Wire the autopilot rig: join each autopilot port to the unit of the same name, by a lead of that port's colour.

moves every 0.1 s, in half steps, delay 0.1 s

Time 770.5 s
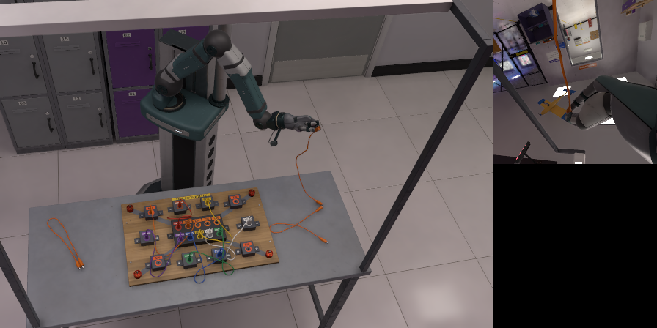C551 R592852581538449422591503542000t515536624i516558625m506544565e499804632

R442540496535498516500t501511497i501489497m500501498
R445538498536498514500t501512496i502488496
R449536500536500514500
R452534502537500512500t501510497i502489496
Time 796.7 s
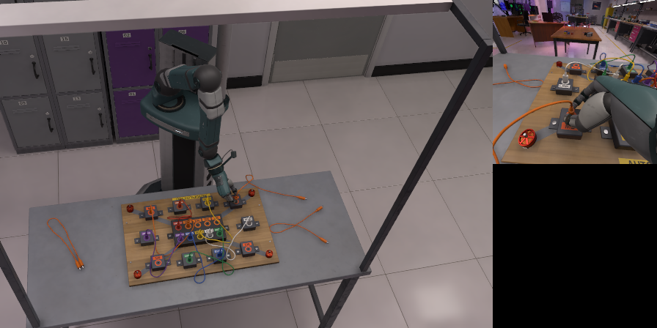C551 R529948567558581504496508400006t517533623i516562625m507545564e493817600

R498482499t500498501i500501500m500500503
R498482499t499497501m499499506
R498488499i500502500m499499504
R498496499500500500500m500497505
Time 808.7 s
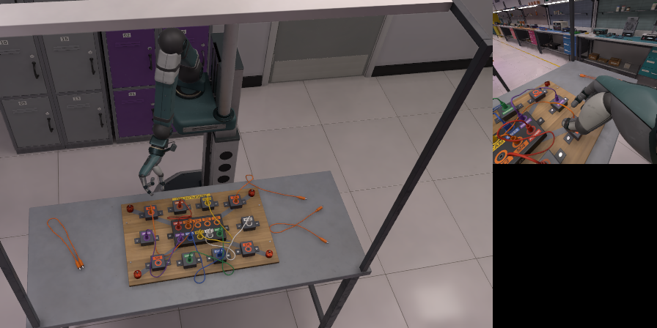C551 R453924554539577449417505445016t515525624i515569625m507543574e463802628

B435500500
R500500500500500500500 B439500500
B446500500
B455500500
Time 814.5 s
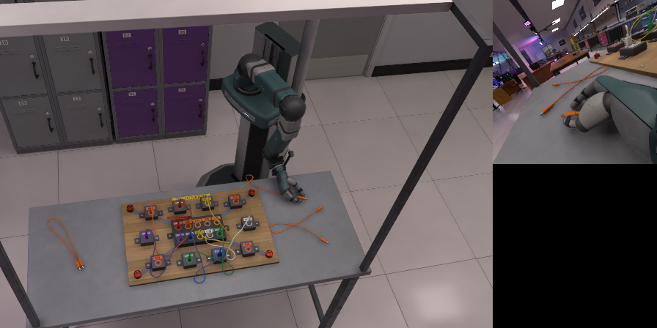C551 R600961583585539464461500408009t515530625i516565625m507544574e575857612

R500506500t500507498i501492498m500500497
R501506498t500512496i501489497
Rm500500497
Rm500500497
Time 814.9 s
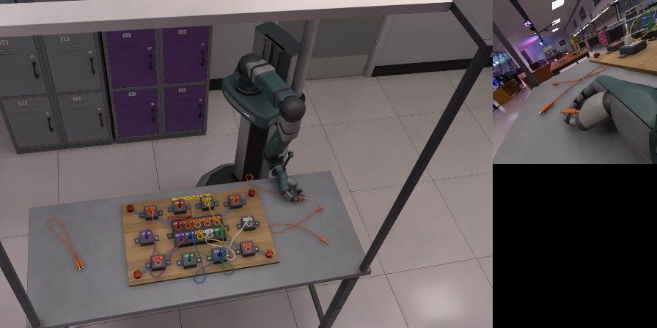C551 R600962583585539464461500408001t517535623i516558624m506544572e576858611

R499504502i501494498m500500497
Rm500500497
Ri501493498m500500497
Rt499508498m500500497
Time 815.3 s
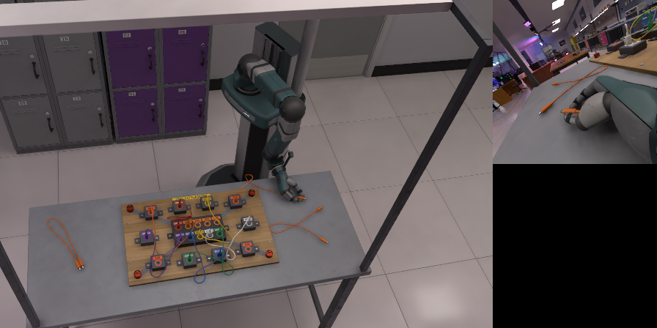C551 R600962583585539464461500408001t517535623i516558624m506544569e575858611

hold
Rm500500497
hold
R498500499t499509497i501492497m500500497
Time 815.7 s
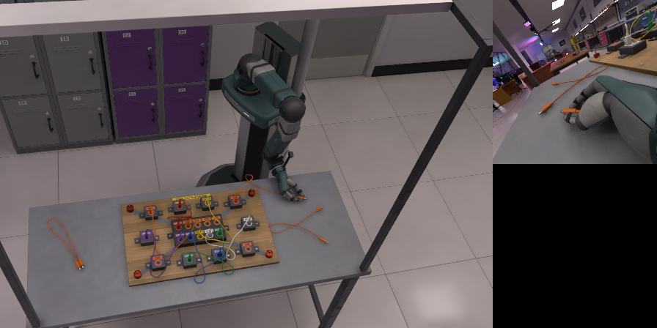C551 R600962583585539464461500408000t517536623i516558624m506544566e575858611

R492478493500500504500i501491497m500501498
R484450484497502510500t499510497m500501498
R469426470493504519500t500506499i501495499
R454414459493504528500t499502500i500498500
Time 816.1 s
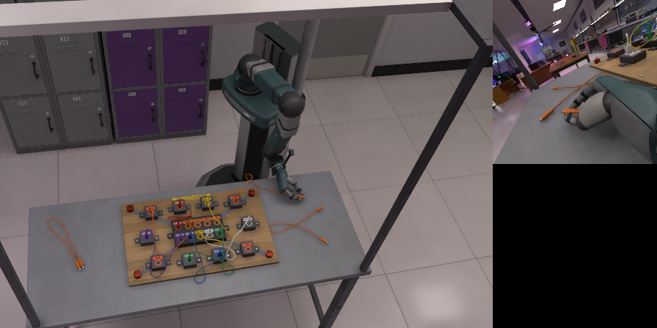C551 R598955581582542462460497409001t516536623i516558624m507545563e574853612

R445412456491504534500t500502499m500500501
R439414457490504536500t500504499i500496499m500499502
R435416460492502537500i501495499
R434416462494502538500
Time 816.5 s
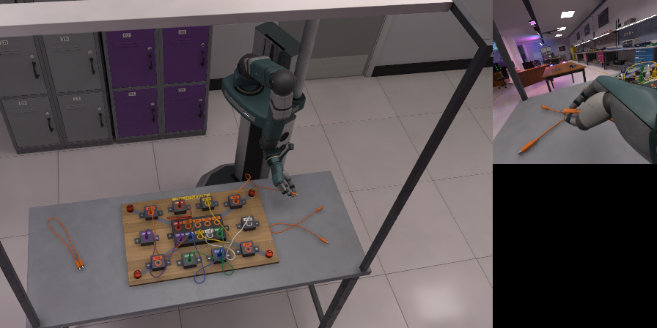C551 R586938572569559457460481410001t516535624i516559625m507544564e562830617

R434416462496502539500m500500501
R433418463496500539500
R429428470497500540500t500505499
R425442477498500538500
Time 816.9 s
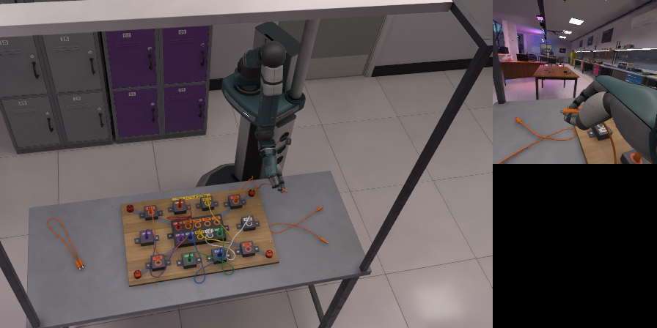C551 R572921564549574454467467411001t516535624i516559625m507544565e550809630

R420456486500500539500
R415468494500500539500t501506498i501494498
R413476502502500540500t501507498i501492498m500501499
R412480504503500539500t501509497i501491497
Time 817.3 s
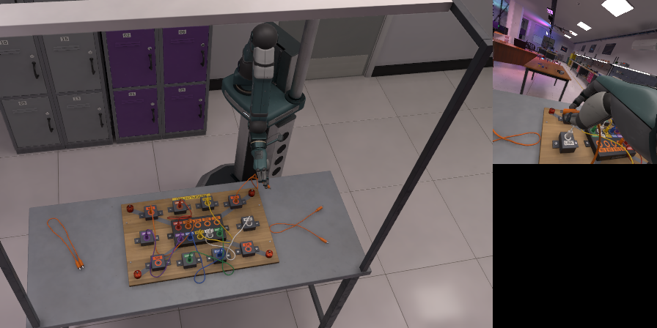C551 R554913562526585454478459411001t516536624i516559625m507544565e541800642

R411482501506500538500t500510497i501490497m500501498
R411484501507498539500t501511496i502489496
R410486503507498539500t501512496
R409492505507498539500i502488496
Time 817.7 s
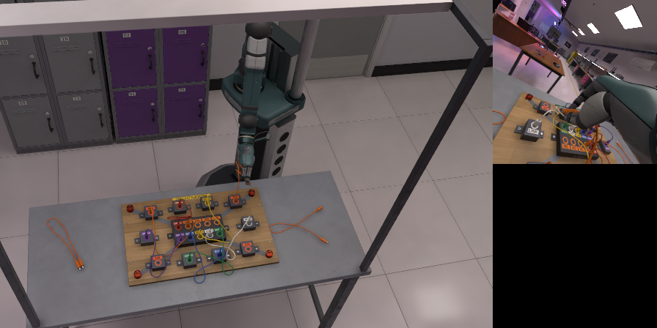C551 R535910562502591458491458410001t516536624i516558625m507545563e536796649

R410502508510496538500
R411514510513496538500
R410524515513496538500
R410532519514496536500
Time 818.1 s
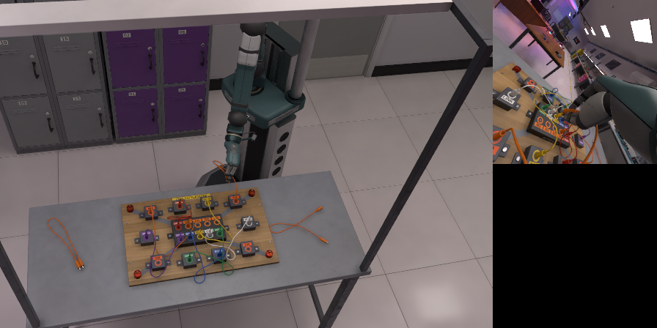C551 R516911564478591464504464407001t516536624i516558625m507545563e531795651

R412536520515496534500
R415534518514496531500
R435526513511496525500
R457516510509498517500
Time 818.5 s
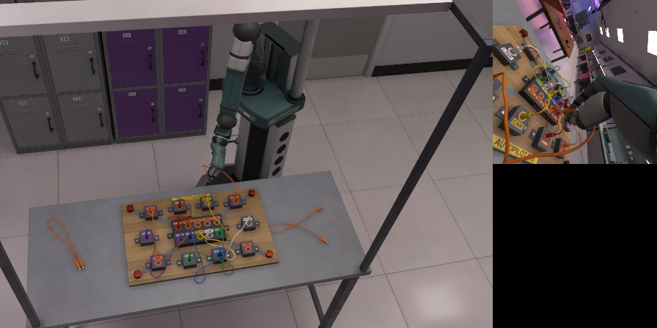C551 R498918568458586472514476404001t516536624i516558625m507545563e525798647

R478506506t500510497i501490496
R492502502501500503500t500506498i501494498
R497500501t500505499i501495499m500500501
Rm500499501
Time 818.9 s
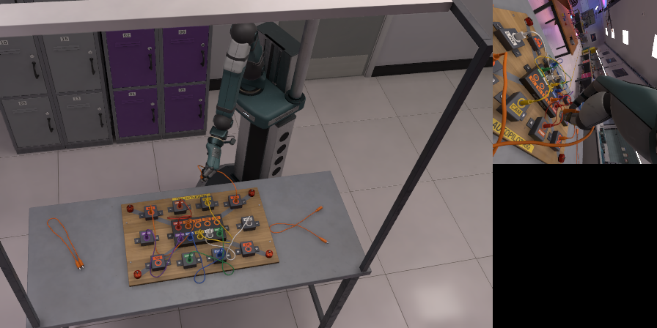C551 R494919569454585474516479404001t516536624i516558625m507545563e523799645

R500500500t500505499m500499502
R503506488502496504500i501494498
R503512471503492506500
R506522446507486511500
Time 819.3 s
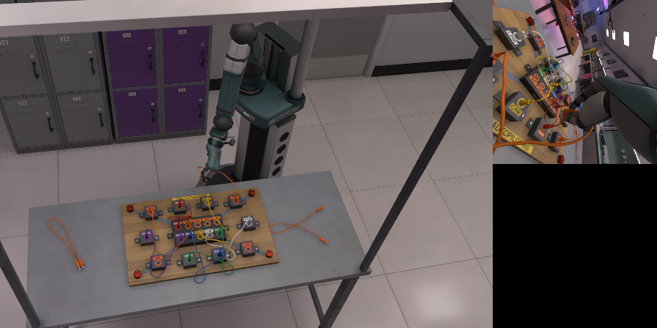C551 R494920567453584474519480404001t516535624i516558625m507544565e522799644

R511534425510480515500
R517544415509478517500t500506498
R524550415506480513500t500508498i501493498
R531556419502484508500t500509497i501492497m500500499
